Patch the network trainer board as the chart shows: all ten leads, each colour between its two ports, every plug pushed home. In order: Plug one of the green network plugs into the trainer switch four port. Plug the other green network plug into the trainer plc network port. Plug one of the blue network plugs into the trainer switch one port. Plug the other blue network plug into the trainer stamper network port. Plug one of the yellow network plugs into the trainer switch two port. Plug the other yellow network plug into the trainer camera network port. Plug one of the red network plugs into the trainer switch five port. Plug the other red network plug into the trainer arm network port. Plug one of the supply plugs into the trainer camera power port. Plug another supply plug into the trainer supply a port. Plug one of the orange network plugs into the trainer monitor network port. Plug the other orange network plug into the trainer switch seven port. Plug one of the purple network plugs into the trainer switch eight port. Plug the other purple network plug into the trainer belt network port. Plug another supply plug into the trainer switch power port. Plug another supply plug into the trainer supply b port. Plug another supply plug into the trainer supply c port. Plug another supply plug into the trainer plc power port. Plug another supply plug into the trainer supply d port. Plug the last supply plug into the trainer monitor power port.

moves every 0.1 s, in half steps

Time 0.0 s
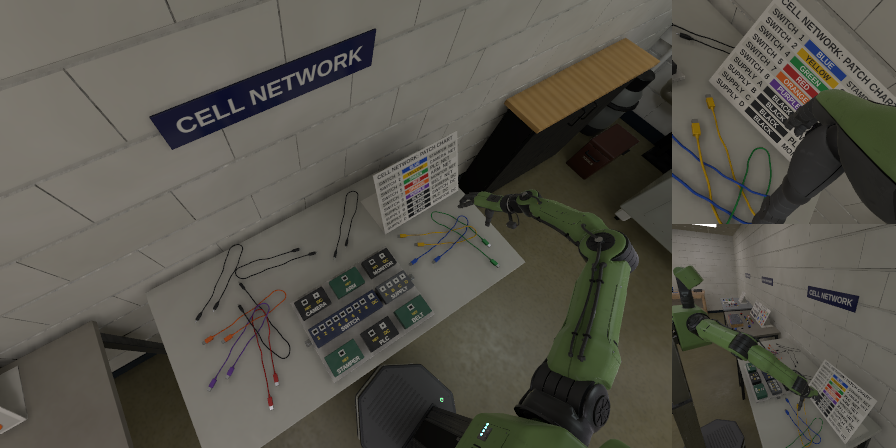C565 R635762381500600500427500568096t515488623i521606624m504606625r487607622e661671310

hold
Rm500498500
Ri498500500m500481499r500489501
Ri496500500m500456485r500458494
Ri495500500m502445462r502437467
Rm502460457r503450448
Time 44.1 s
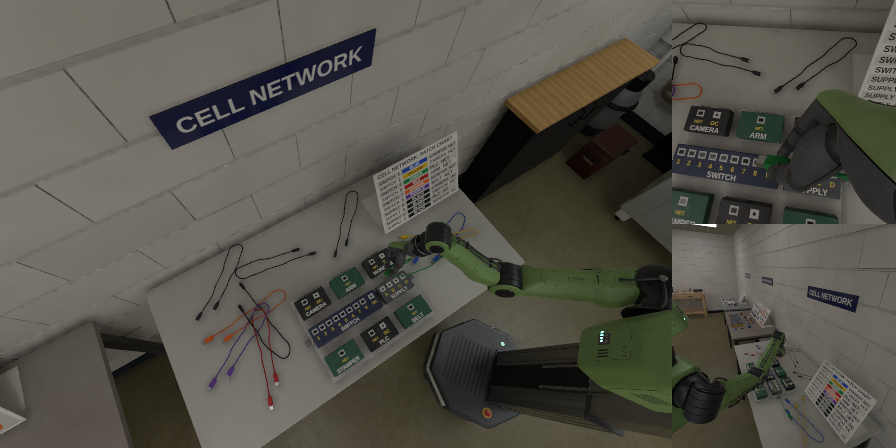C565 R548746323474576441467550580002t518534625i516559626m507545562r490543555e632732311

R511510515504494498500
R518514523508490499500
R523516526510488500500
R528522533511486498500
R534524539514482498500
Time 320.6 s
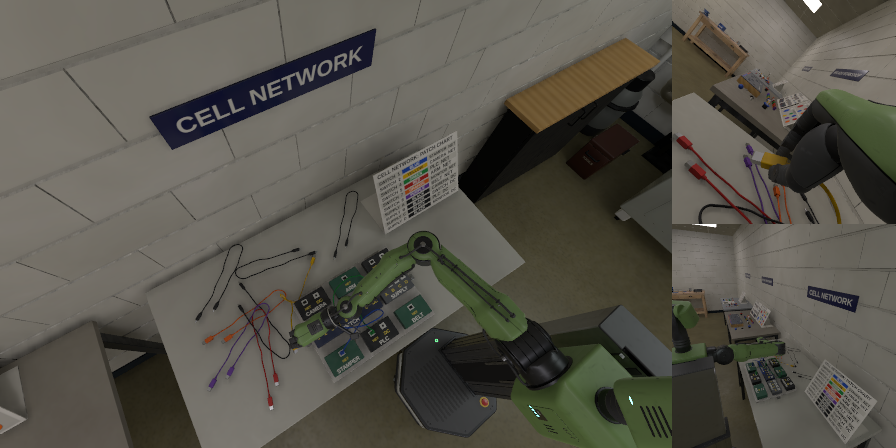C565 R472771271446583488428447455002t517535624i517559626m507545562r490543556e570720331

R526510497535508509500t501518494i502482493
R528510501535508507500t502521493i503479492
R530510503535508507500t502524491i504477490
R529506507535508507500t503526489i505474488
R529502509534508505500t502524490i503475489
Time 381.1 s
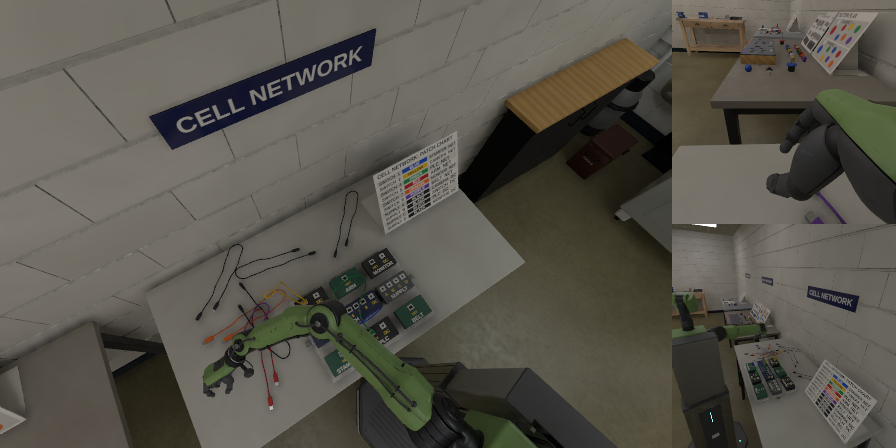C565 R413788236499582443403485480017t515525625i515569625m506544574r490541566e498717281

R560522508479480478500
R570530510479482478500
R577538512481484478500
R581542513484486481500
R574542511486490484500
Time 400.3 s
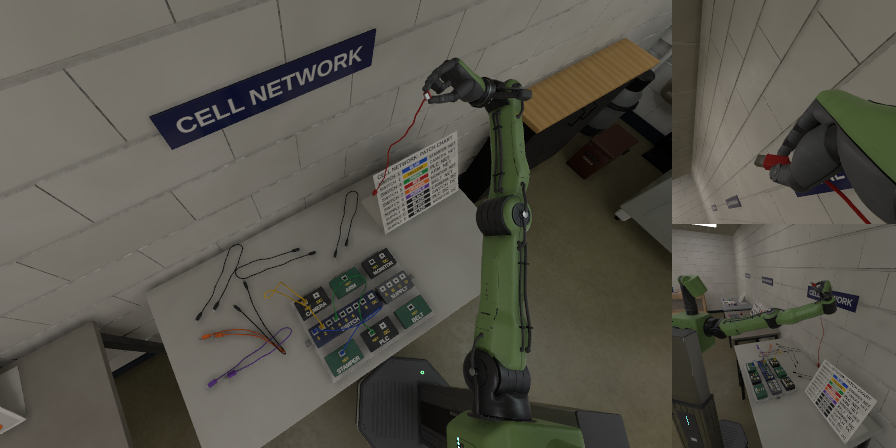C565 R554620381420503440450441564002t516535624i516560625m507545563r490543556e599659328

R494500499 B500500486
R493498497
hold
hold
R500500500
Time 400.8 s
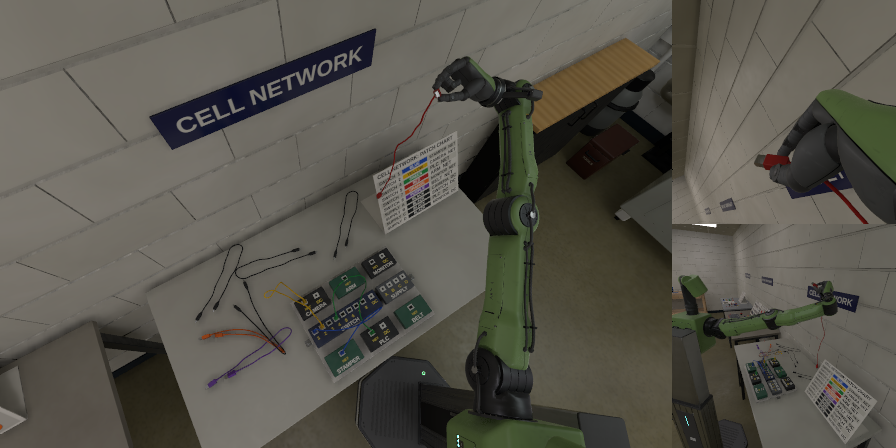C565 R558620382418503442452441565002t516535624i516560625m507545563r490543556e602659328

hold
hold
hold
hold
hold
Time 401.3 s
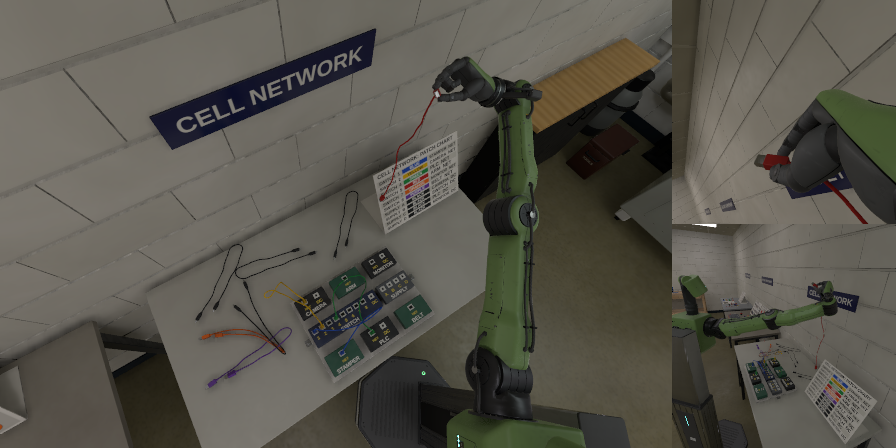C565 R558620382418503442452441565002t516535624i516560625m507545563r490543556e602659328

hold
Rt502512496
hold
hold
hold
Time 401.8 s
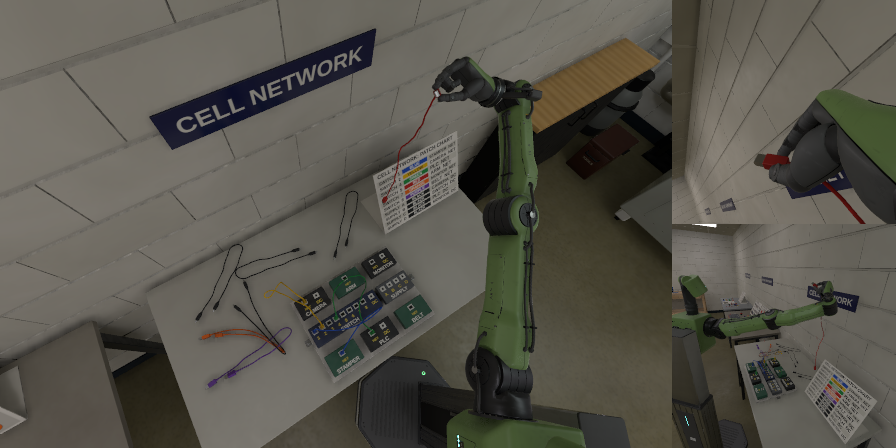C565 R558620382418503442452441565002t517535624i516560625m507545563r490543556e602659328

hold
hold
hold
hold
hold
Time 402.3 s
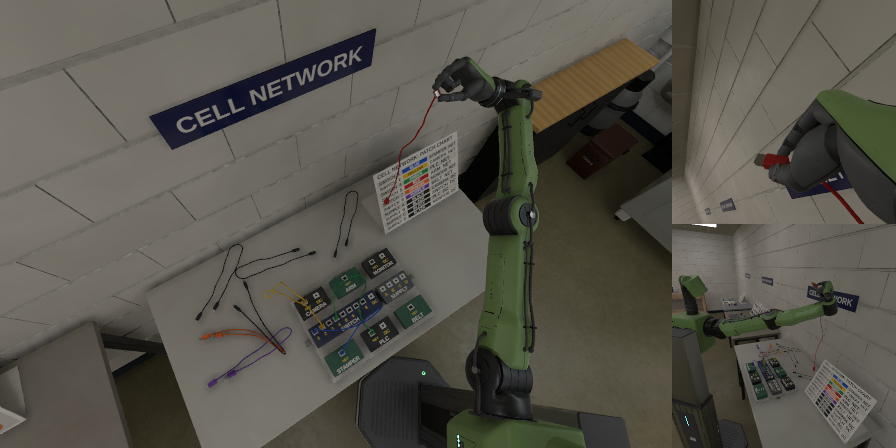C565 R558620382418503442452441565002t517535624i516560625m507545563r490543556e602659328

R467516512496500505500
R434534525493500510500
R417544528492502513500t500514495i502487495
R413542524492502513500t500513496i502488496
R415540515491502511500t500514495i502487495
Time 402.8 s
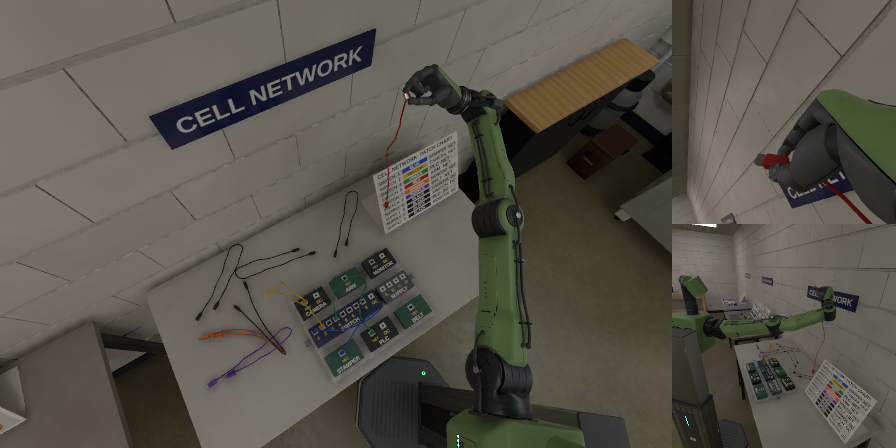C565 R542628388418493443457441569002t517535624i516560625m507545563r490543556e599670331

R415538510489504513500t501517494i503484494
R415538505491504514500t501520492i503481492
R413538506489506515500t501517493i503484494
R413540506488508514500t501515494i503486495
R414540504487510512500t500513495i502487495
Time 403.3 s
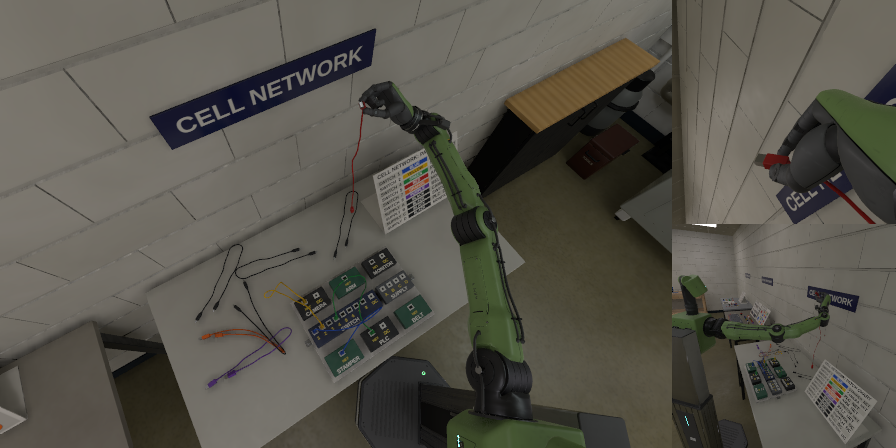C565 R518638390418477448468443576002t517536624i516560625m507545563r490543556e591685333

R415540502485510513500t500512496i501488496
R416540500484512512500t501515495i502485495
R413538496483512510500t501513496i502487496
R413536492483512507500t501514495
R411534486483512507500t501512496i502488496
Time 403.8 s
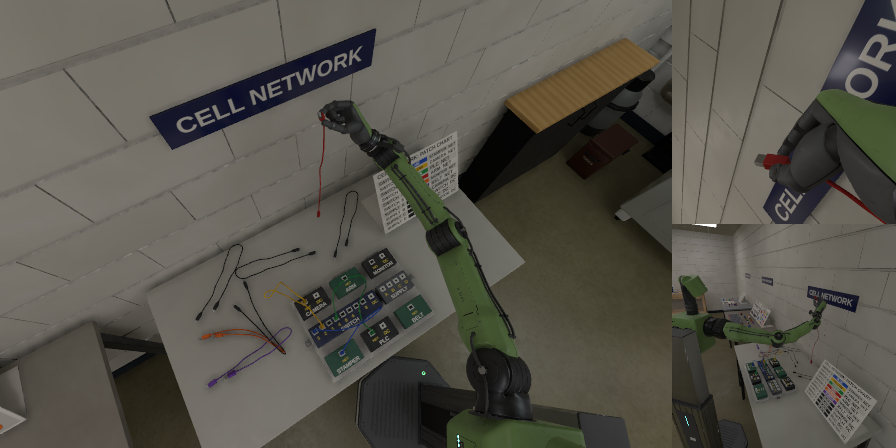C565 R495649390416461461482453586002t516536624i516560625m507545563r490543556e578700331

R417532481484510505500
R448536483490500500500
R481548487496492498500
R501564484500482497500
R506576474504476495500
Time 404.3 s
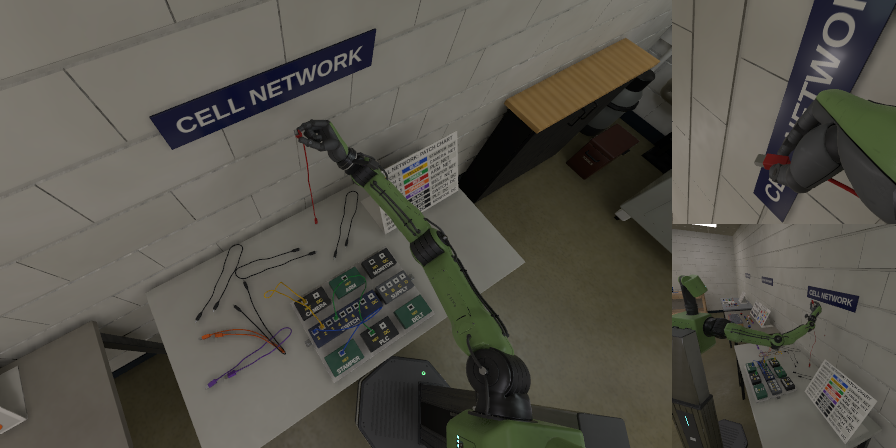C565 R483661385418458462479460589002t516536624i516560625m507545563r490543556e571708327

R505578456507472492500
R509572441511468492500t501515494i503485494
R515562432514466492500t501518493i503482493
R520556429514466495500t502521491i504479491
R521558427514466495500t502524490i504477490
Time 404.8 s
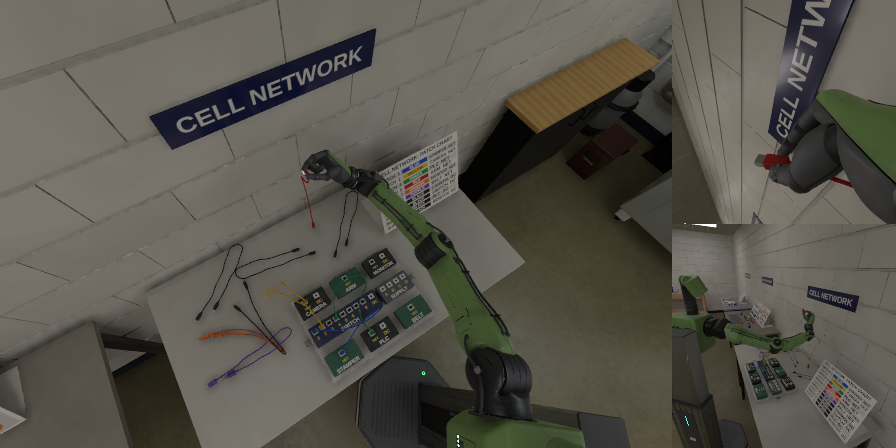C565 R486680370430468436452454575002t516536624i517560625m507545563r490543556e575713327

R519564427512466493500t502526488i504474488
R517566425511468492500t503527488i503472487
R519568424511470492500
R520570426510472493500i505473487
R523570429508474494500
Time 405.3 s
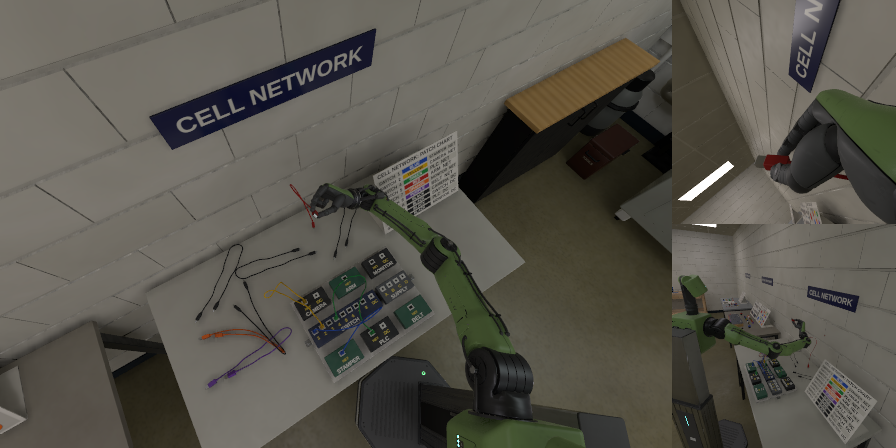C565 R491699349450479416431452554001t515536624i516560625m507545563r490543556e581719325

R523570429506476495500
R523572429505478496500
R527572431505480496500
R529572432502482496500
R531574433501486494500
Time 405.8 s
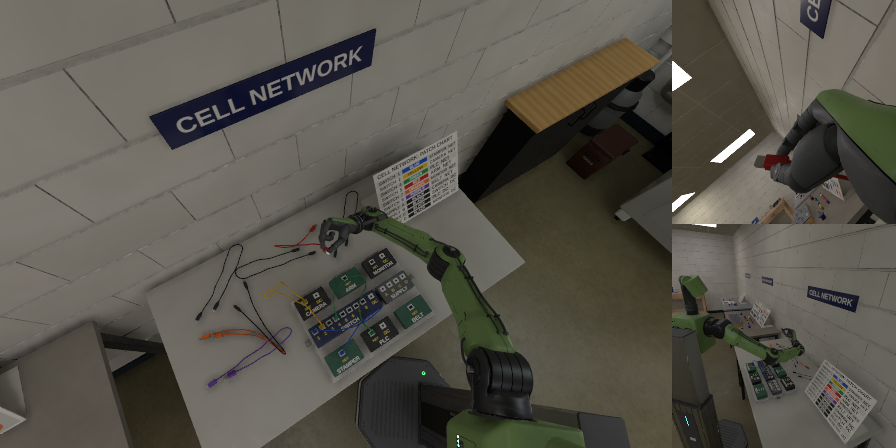C565 R498719330466483407420453537001t515536624i516560625m507545563r490543556e587727322

R530574436499488496500
R531576438498492494500t505527487
R531578440497496492500
R530576443497500492500t505524489i504476489
R528568447497502492500t503522491i503477490
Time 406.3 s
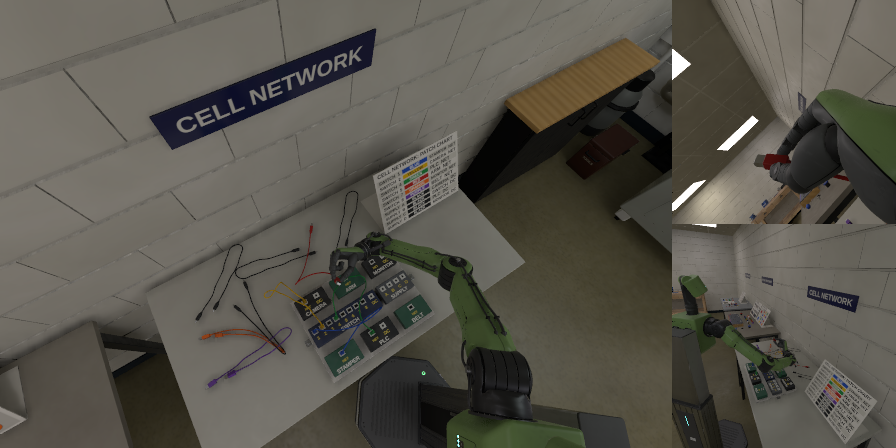C565 R507741314471482406416459534001t517537623i516560625m507545563r490543556e597735315

R518540467t502518493i503481492
R507512490t501521491i502478490
R502500499t503520492i498479490
Rt503512496i500487495m500500499
Rt503511497i500488496
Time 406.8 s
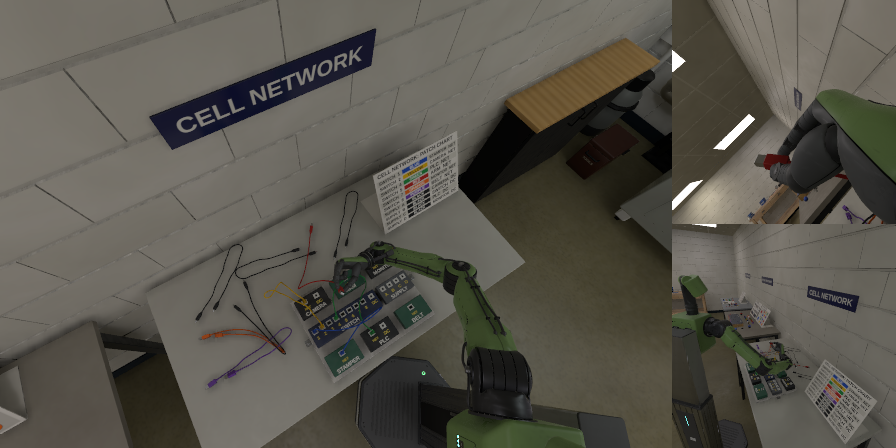C565 R509746310470482406415461535002t517536623i516560625m507545563r490543556e600737313

hold
Ri502489496
hold
hold
R500504493514504499500
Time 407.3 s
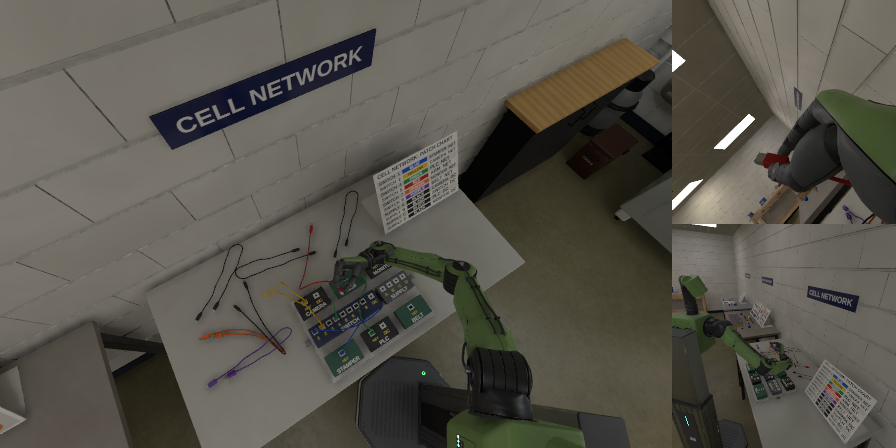C565 R509746310470483406415460535002t518536624i516560625m507545562r490543556e600737314

R498508487530508500500
R497510482536510501500
R495512484537510500500
R494514482537508500500
R493516483537508500500
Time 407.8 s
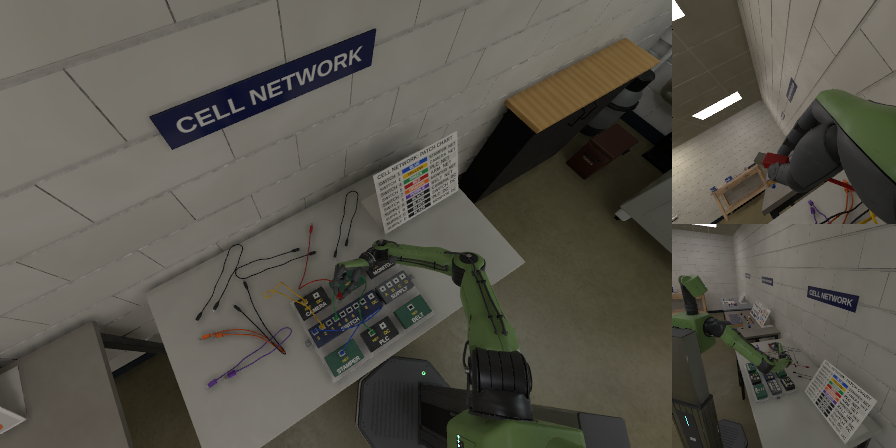C565 R508750305462512408418450527002t518536624i516560625m507545562r490543556e605729318

R493518483537508500500t500512496m500500501
R493518483536506501500
R491518481536506501500
R491520481537506500500
R490520483537504500500
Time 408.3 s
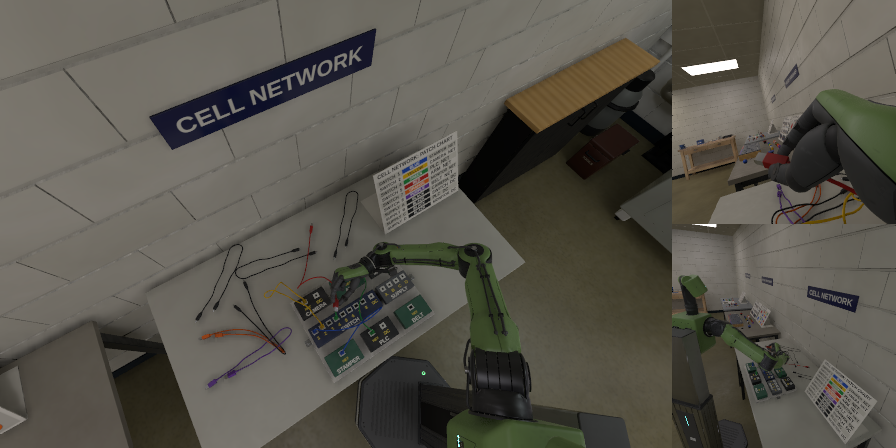C565 R505757301457542420419442514002t517536624i516561625m507545563r490543556e607721322

R491520484537504500500
R491522484537504500500
R490522483538504502500
R491522481538504502500
R493520483536504501500
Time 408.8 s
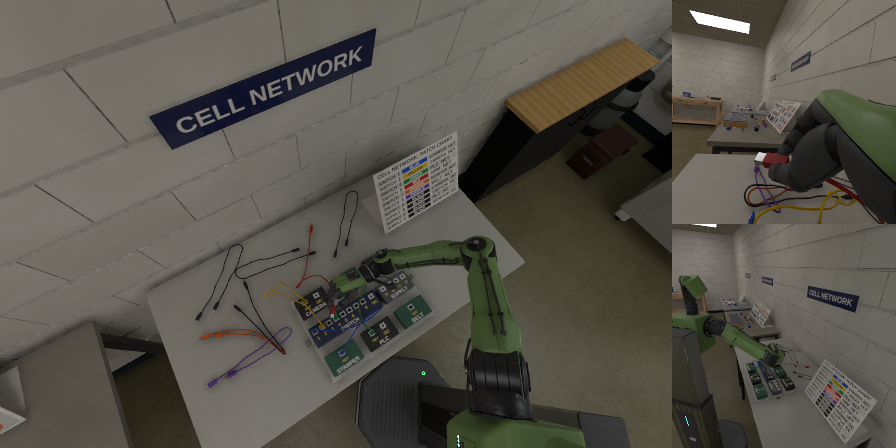C565 R503764297453566441420440496002t517536624i516561625m507545563r490543556e608715325

R494520485536504501500
R497520485537504500500
R498518484537504500500
R499516486537504500500t499512496i502488496
R501514487537502500500
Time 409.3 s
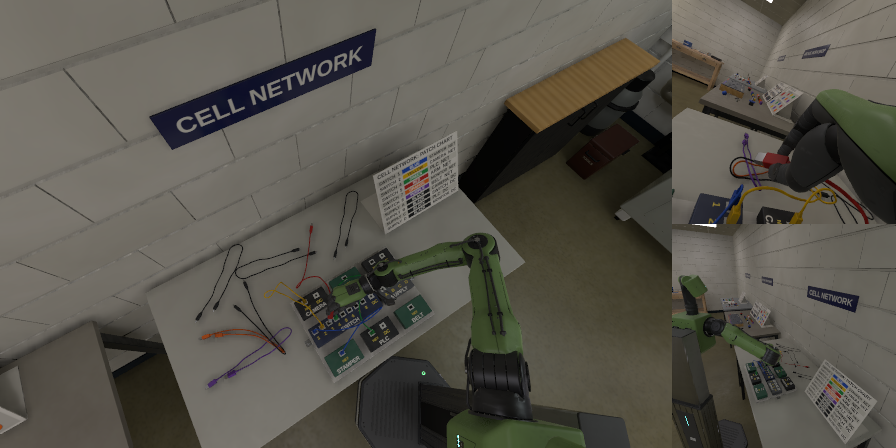C565 R502769294451582469420444478002t517536624i516561625m507545563r490543556e608712326

R503512488537502500500
R503512488537504500500
R507510490537504500500
R510508490536502499500
R511504492536502499500
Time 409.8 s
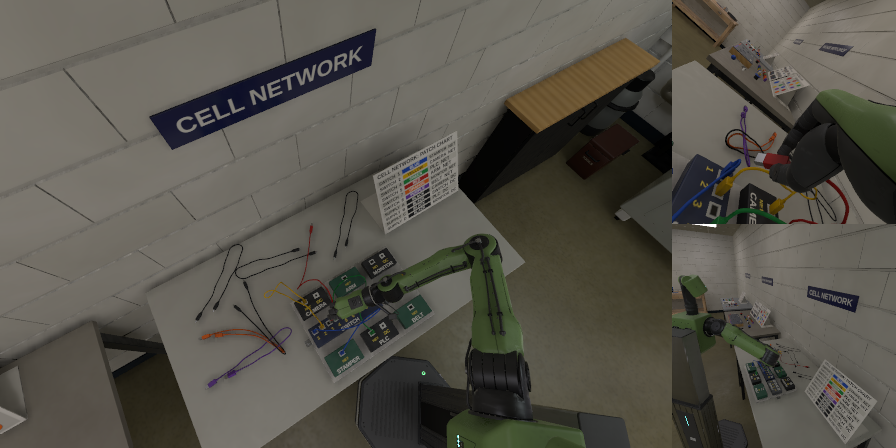C565 R503773293451587500419455462002t516536624i516561625m507545563r490543556e610713325

R512504493538502497500
R515502497538502497500
R518500497536502496500
R519500499536502496500
R520500500535502494500
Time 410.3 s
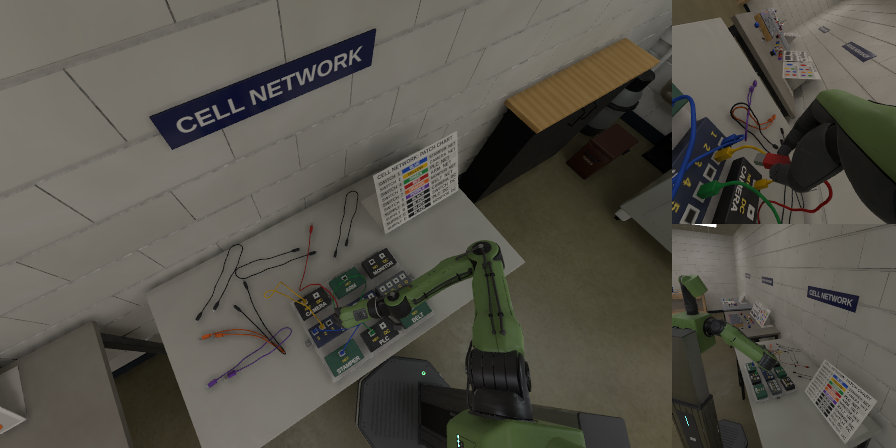C565 R508773293454583532417473451002t516536624i516561625m507545563r490543556e613719321

R520500503537502493500
R521500505537500490500
R521502505535500490500
R516516508530500490500
R510534510526500491500
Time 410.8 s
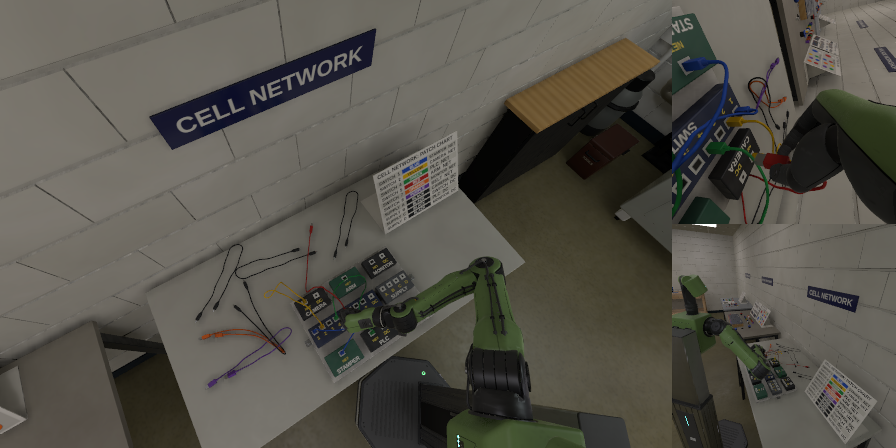C565 R513774296460572557416496446002t516536624i516561625m507545563r490543556e618731312

R503548508515500494500
R498556507
R496554505
R500548503
R500540500
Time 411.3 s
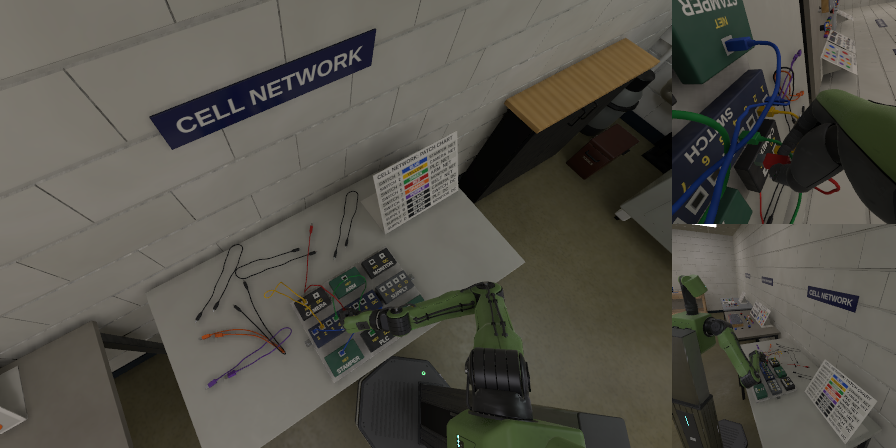C565 R513788298462569562416502446002t516536624i516561625m507545563r490543556e622745298

R502532499
R502526499
R502520499
R500510500
hold
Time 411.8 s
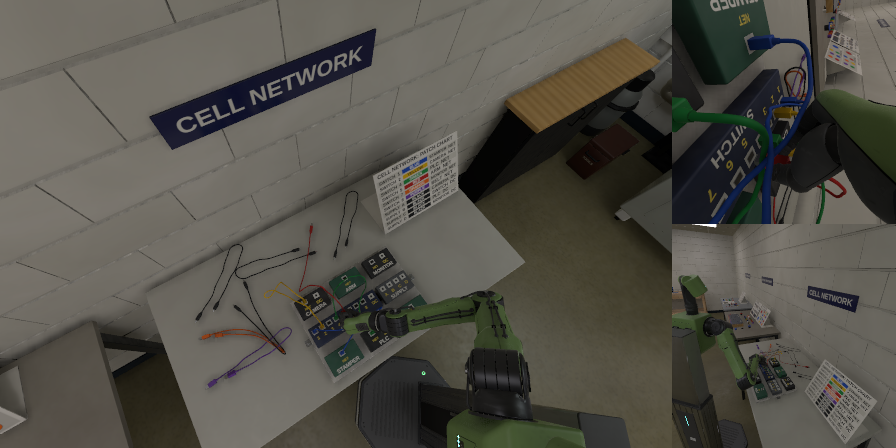C565 R513794298462569562416502446002t516536624i516561625m507545563r490543556e622748293

hold
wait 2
R499506498498498501500
R499512498500498503500
R500512500
R500506500498500501500
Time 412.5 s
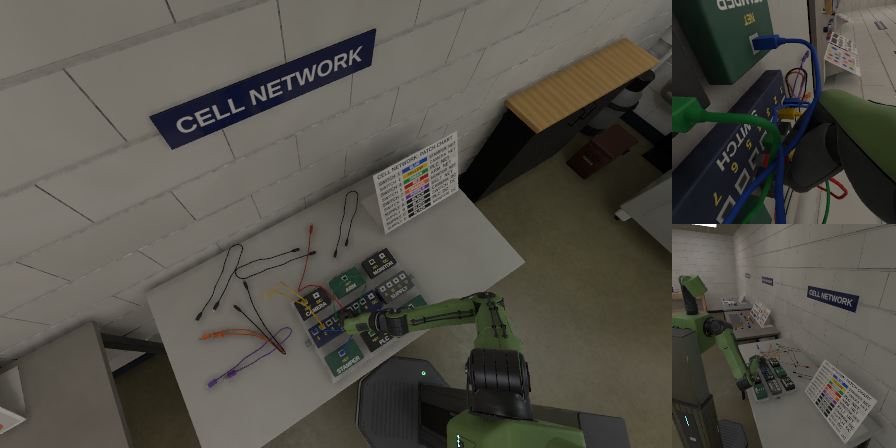C565 R513796297461569561416501445002t516536624i516561625m507545563r490543556e623749292

R502506499
R502506499
R500504500
hold
hold
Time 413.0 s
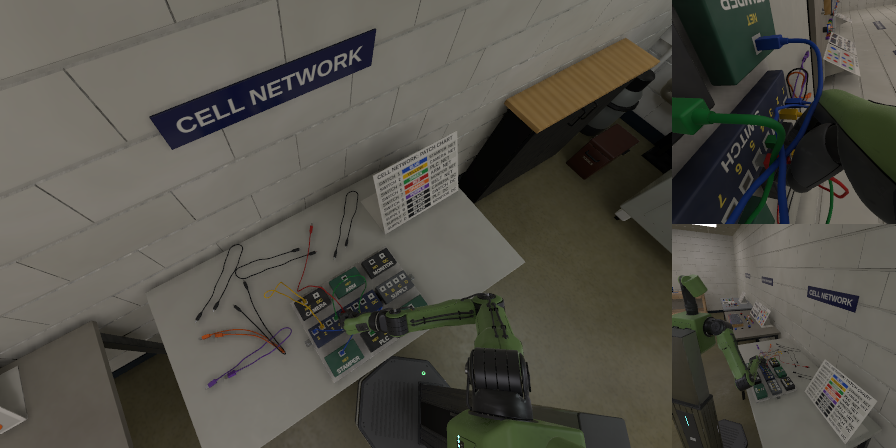C565 R513797297461569561416500446002t516536624i516561625m507545563r490543556e623749291

R502506503t501513496i502486496
R505512504t501514495i502485495
R506514505t501516494i503483494
R508516507t502519492i504479492
R506516508t502522491i504476490
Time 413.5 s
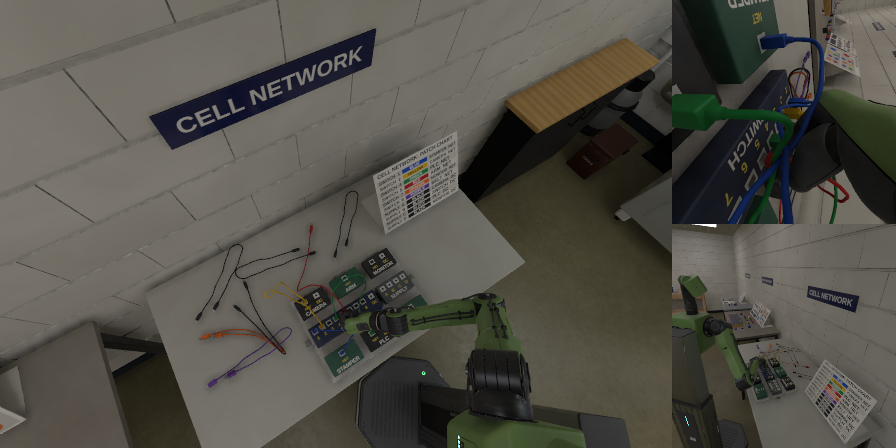C565 R514799298460569560416500445001t516537623i516561625m507545563r490543556e623749291

R509518509500500497500t503525489i505473488
R510522510t503527487i501469485
R510522510t504529485i499466482
R507520510
hold
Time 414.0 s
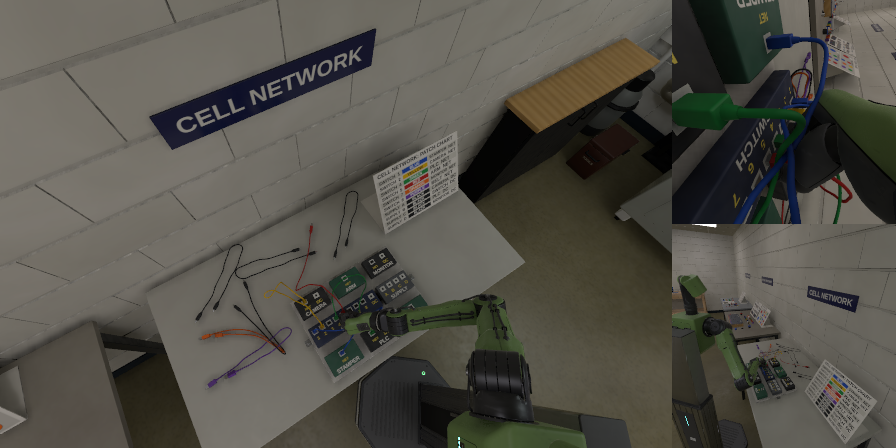C565 R514800298459569560417499445000t511539622i516563625m507545563r490543556e623749290

R505518511
hold
hold
R508518511
R511520512
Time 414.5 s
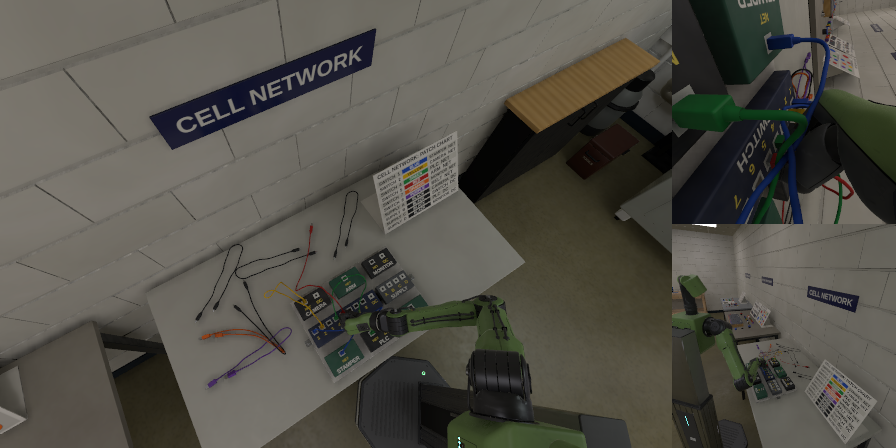C565 R514800297459569560417499445000t510540622i516563625m507545563r490543556e623750290

hold
hold
R509520513
R511522512
hold
hold
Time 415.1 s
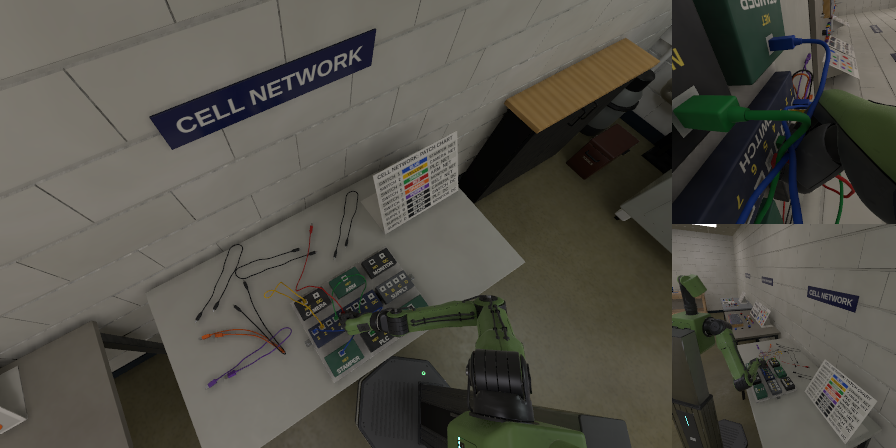C565 R514801297459569560417499444000t510540622i515563625m507545563r490543556e624749290

hold
hold
hold
hold
hold
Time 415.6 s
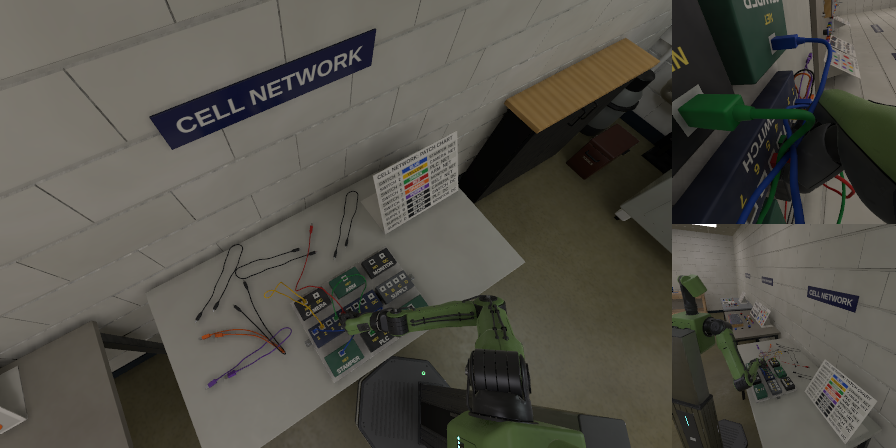C565 R514801297459569560417499444000t511540622i516563626m507545563r490543556e624749290

R504504505
R499494498
R499492498
R499492498
R502498499
